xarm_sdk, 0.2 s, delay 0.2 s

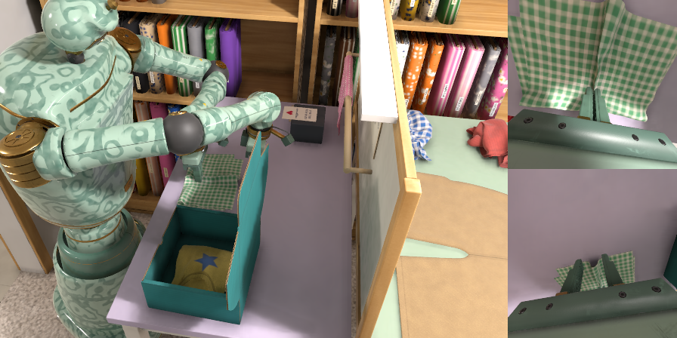R 502 103 85, -12 -1 -99, 0 -100 1, 35. L 333 105 16, 3 0 -100, 1 -100 0, 2. Base. Camera 663 -865 944, -12 74 -66, 99 16 0
right.set_servo_cartesian([502.2, 103.4, 85.3, 179.5, 6.8, 0.1])
right.set_gripper_position(269)
left.set_servo_cartesian([332.5, 104.9, 15.5, 179.9, -1.5, 0.5])
left.set_gripper_position(17)
base.move(0.0, 0.0, 0.0)

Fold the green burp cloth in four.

left.set_servo_cartesian([332.8, 104.2, 12.9, 179.8, -1.5, 0.5])
left.set_gripper_position(95)
base.move(-0.1, 0.0, 0.0)
